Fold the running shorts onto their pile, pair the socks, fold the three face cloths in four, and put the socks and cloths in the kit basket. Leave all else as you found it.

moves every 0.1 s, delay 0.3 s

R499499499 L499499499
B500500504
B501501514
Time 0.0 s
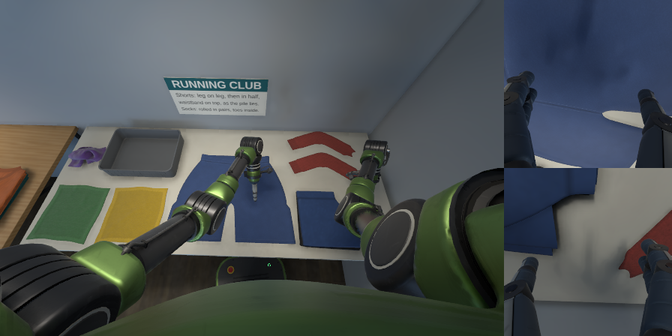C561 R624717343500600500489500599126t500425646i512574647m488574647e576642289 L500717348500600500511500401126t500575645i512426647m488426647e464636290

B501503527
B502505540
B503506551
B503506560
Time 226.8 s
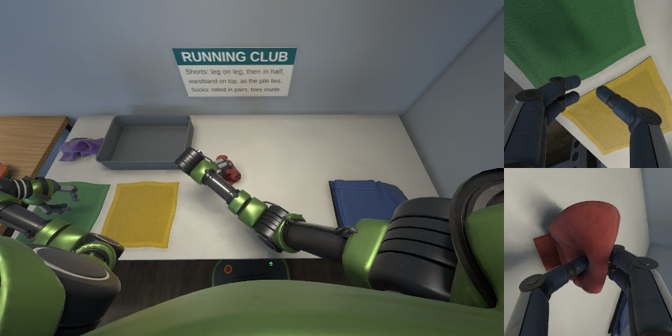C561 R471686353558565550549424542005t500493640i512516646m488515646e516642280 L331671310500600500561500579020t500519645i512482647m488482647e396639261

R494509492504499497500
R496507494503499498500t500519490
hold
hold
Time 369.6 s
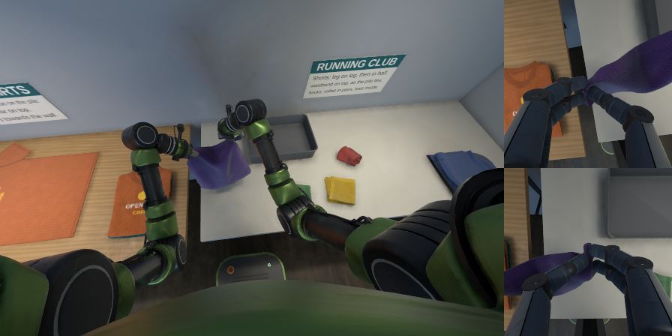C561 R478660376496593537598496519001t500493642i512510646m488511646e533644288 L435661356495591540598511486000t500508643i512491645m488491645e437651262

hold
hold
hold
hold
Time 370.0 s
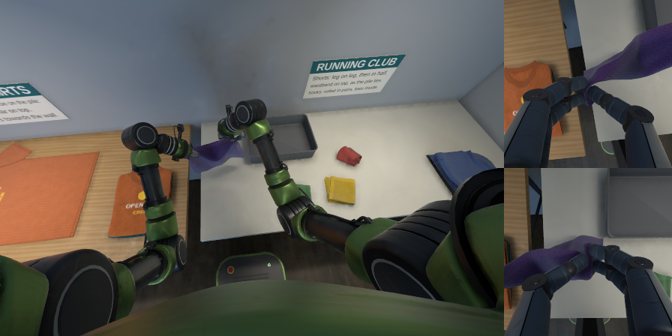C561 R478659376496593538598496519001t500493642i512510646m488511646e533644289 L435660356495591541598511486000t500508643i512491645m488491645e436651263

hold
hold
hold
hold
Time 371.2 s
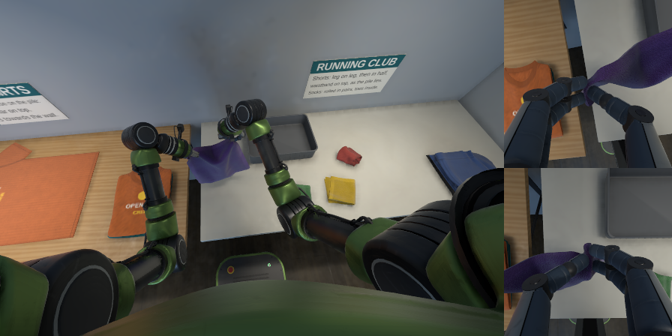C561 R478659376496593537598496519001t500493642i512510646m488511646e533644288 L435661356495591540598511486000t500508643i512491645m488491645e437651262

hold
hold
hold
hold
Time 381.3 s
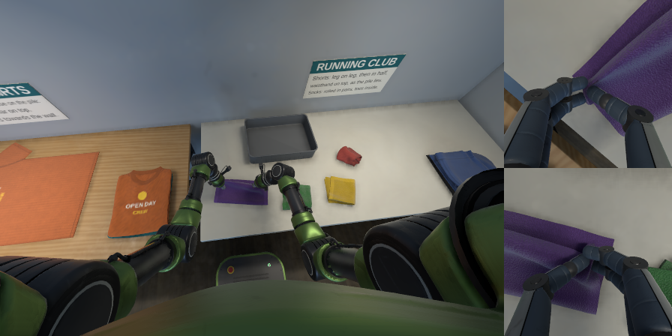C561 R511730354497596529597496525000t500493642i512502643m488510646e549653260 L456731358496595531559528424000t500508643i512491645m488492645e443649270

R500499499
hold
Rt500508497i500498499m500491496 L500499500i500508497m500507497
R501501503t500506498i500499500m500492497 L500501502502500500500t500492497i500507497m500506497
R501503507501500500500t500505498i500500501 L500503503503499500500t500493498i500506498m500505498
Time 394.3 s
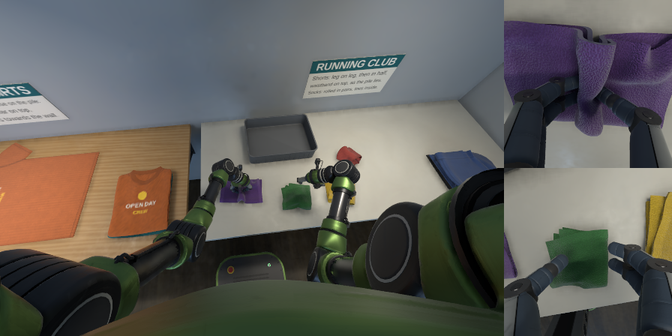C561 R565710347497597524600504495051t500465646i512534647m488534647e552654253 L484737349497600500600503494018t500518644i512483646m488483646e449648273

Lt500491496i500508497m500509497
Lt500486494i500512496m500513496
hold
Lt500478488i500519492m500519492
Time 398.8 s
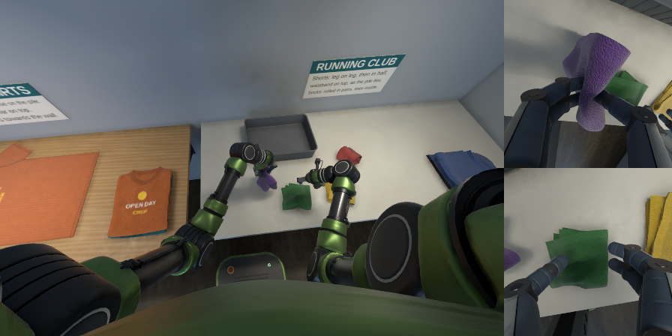C561 R565710347497597524600504495051t500465646i512534647m488534647e551654253 L514698355513599505595486528004t500511642i512490644m488489645e454648268

hold
hold
L495502497501498497500
L490505495502497494500
L483510492503495491500
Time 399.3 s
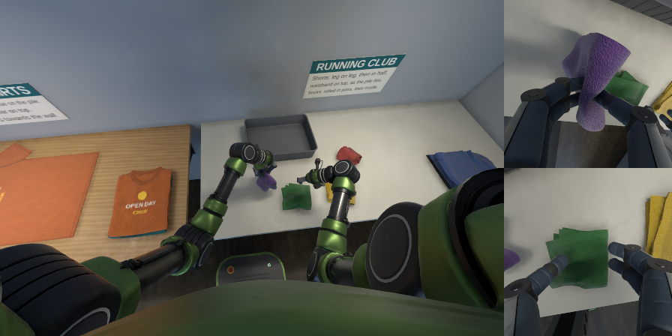C561 R565710347497597524600504495051t500465646i512534647m488534647e551654253 L514698355513599505595486528004t500511642i512490644m488489645e454649268

L478513490504493488500
L474516489504493487500
L473518488504494487500
L473519488504496488500
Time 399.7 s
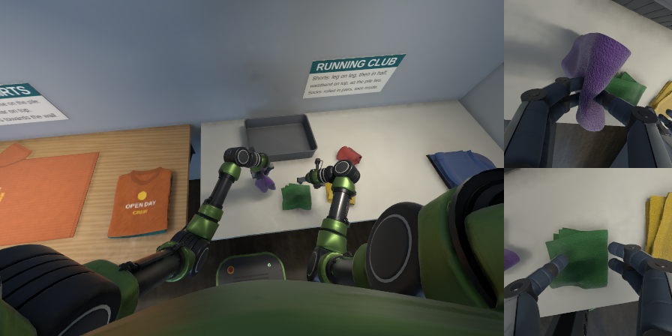C561 R565710347497597524600505495051t500465646i512534647m488534647e551654252 L510700353520598508593479531004t500511643i512490644m488490645e451650264

L473519488505498488500
L474519488505499489500
L474519488504500490500t500474485
L474519488504500491500i500519491
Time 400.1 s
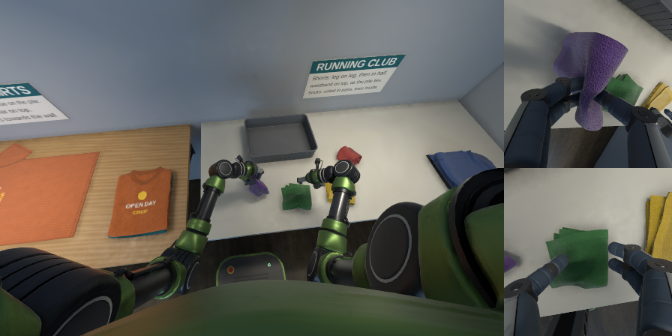C561 R565710347497597524600504495051t500465646i512534647m488534647e552654253 L502706350532594513587465536004t500511643i512490644m488490644e445653254

L474519488504500492500
L474519489503500492500
L474520489503500492500
L474519489503500493500
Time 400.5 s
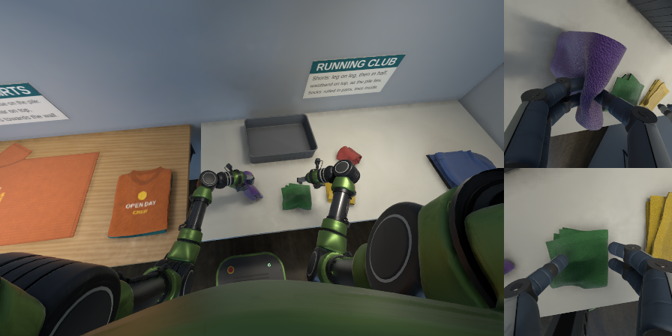C561 R565710347497597524600504495051t500465646i512534647m488534647e552654253 L493713347544588518581453534004t500512643i512491644m488490644e442654247

L474520488503500493500
L475520488503500493500
L475520489503500493500
L477518490503499494500t500473484
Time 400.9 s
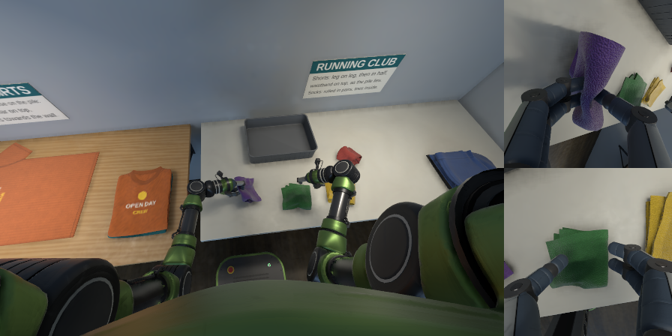C561 R565710347497597524600504495051t500465646i512534647m488534647e552654253 L483721343553582522576443531004t500512643i512491644m488491644e441654244

L480516491502499495500
L484513492502500496500
L488509494501500497500
L493505496
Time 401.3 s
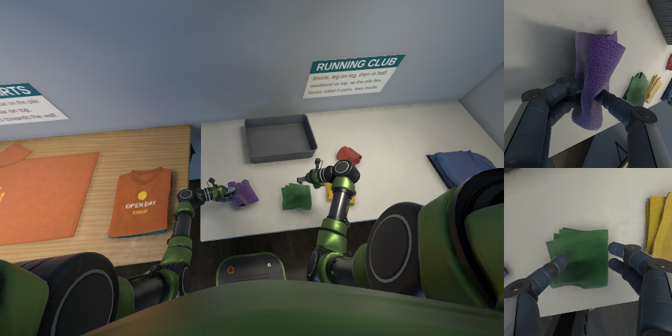C561 R565710347497597524600504495051t500465646i512534647m488534647e552654253 L475728339559576525571436529004t500512643i512491644m488491644e441654246

L497502498
hold
hold
hold
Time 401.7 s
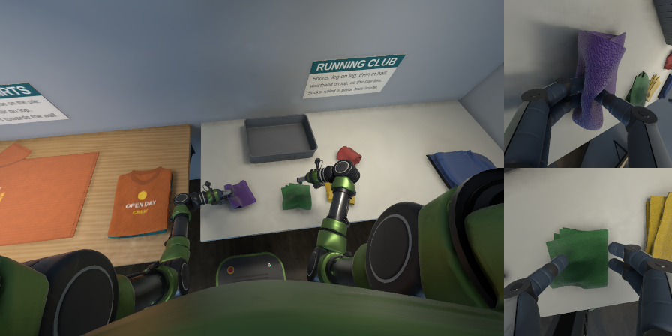C561 R565710347497597524600504495051t500465646i512534647m488534647e552654253 L471731337562574526568433528004t500512643i512491644m488491644e440654247

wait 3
L501500500
hold
hold
L500499499
hold
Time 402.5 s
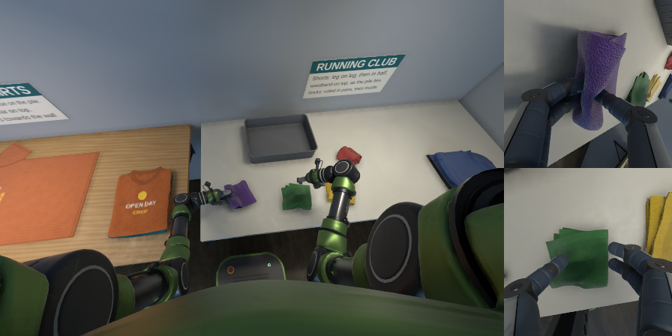C561 R565710347497597524600504495051t500465646i512534647m488534647e552654253 L471731338562574526569433529004t500512643i512491644m488491644e440654248

hold
L499500499
L500501499t500474485i500518492m500518492
L500502499t500476487i500516493m500516493
L500502499t500477487i500515493
Lt500483492i500510496m500511496
Lt500496498i500499500m500499500
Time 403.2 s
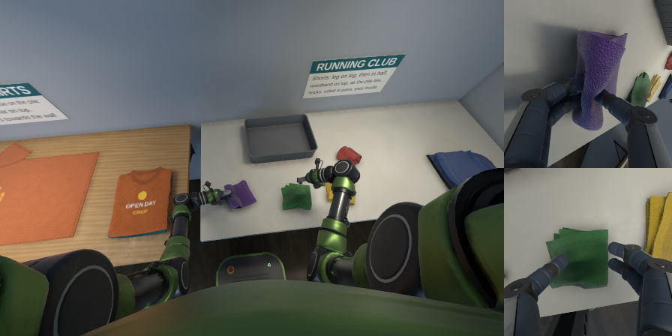C561 R565710347497597524600504495051t500465646i512534647m488534647e552654253 L471731338562574526569433529004t500512643i512491644m488491644e439654248

Lt500505501i500492502m500492502
Lt500508502i500490503m500490503
L499499499500501500500t500510502i500489502m500489502
Lt500508501
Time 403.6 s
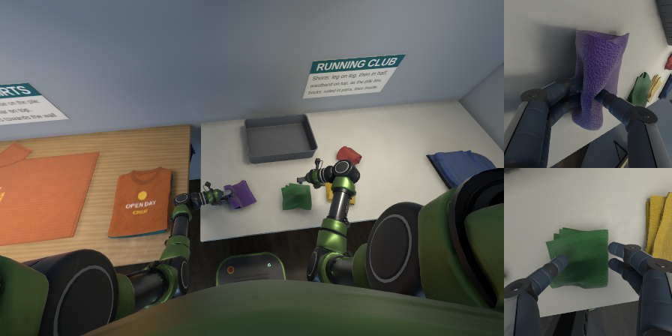C561 R565710347497597524600504495051t500465646i512534647m488534647e552654253 L471732338562574526569433528005t500513644i512490644m488490644e439654248

L499499499500500501500i500495500m500494500
L499499498t500503500
L499498498500500502500t500504500i500497500m500496500
L498497498499500502500i500497500
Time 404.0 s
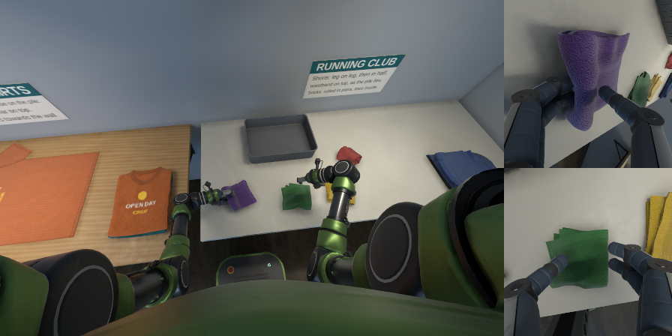C561 R565710347497597524600504495051t500465646i512534647m488534647e552654253 L471732338562574525569433528028t500523646i512478647m488478647e439654249

L494494497499500503500t500504500i500496500m500496500
L489490495498500504500i500496500
L484487492497500506500t500503500m500497500
L482483491497500507500t500503500i500497500m500497500
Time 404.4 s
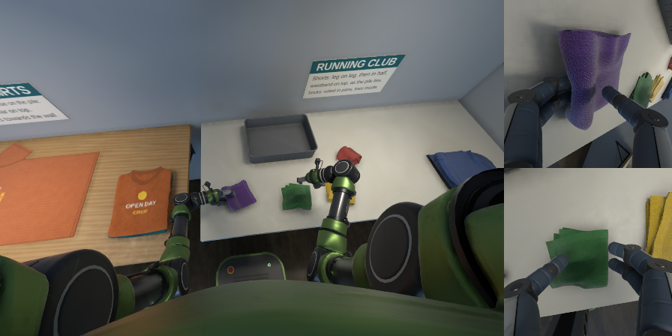C561 R565710347497597524600504495051t500465646i512534647m488534647e552654253 L470731337560576525570435529036t500527646i512474647m488474647e440654248

L485479493497500509500
L489477494497501512500
L494476496498501514500
L497476497499501515500
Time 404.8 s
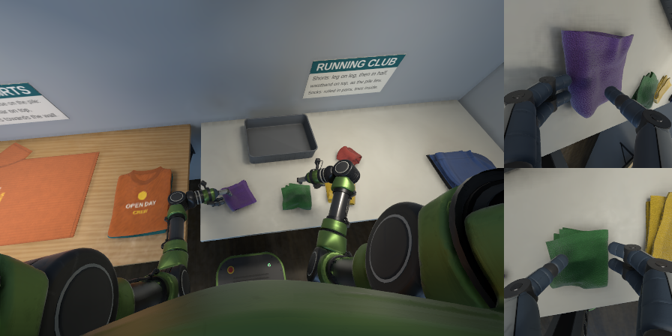C561 R565710347497597524600504495051t500465646i512534647m488534647e552654253 L465727335554581522575441531043t500531646i512471647m488470647e441654243

L499478499499501514500
L500481499500501512500
L501486499500501510500
L500490499500501507500
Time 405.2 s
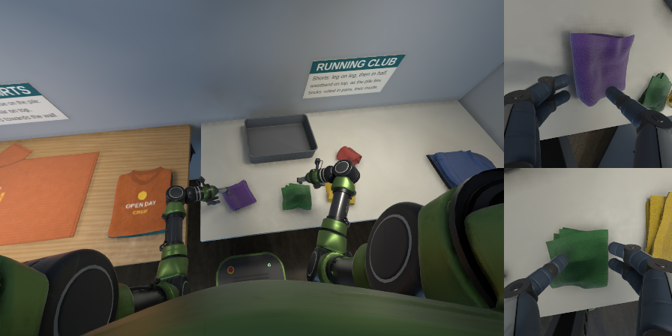C561 R565710347497597524600504495051t500465646i512534647m488534647e552654253 L462719334540590520584456531045t500532646i512470647m488470647e442654236

L500494500500500504500
L500496500500500502500
L500499499
hold
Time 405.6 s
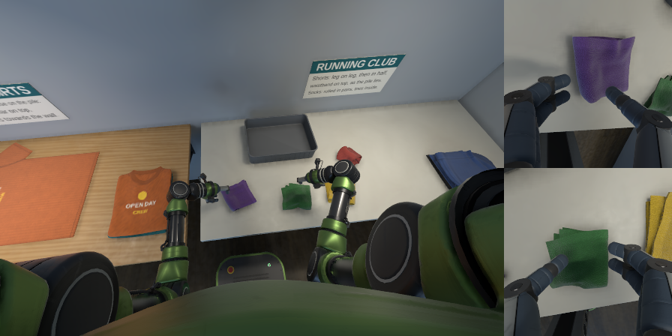C561 R565710347497597524600504495051t500465646i512534647m488534647e552654253 L462714334529594519589466530045t500532646i512470647m488470647e442654233

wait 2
L502503500498498501500t500499500i500501500m500501500
L505509502496495503500
L507516504493491505500t500494499i500505499m500505499
L509521506492489507500t500496500i500504500m500504500
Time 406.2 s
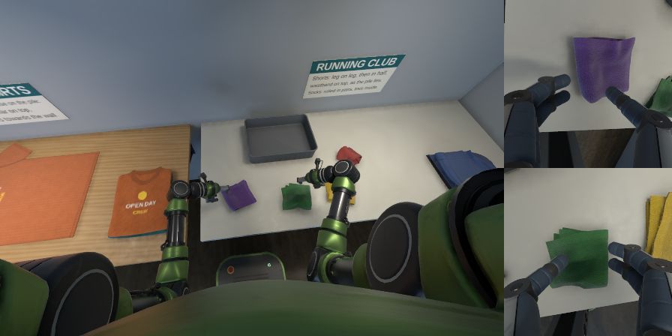C561 R565710347497597524600504495051t500465646i512534647m488534647e552654253 L462714334528594519589467530045t500532646i512470647m488470647e442654233

L509525506492489507500t500492498i500506499m500506499
L509527505493491506500t500499500i500501500m500501500
L507527504494494505500t500501500
L505527503496497504500
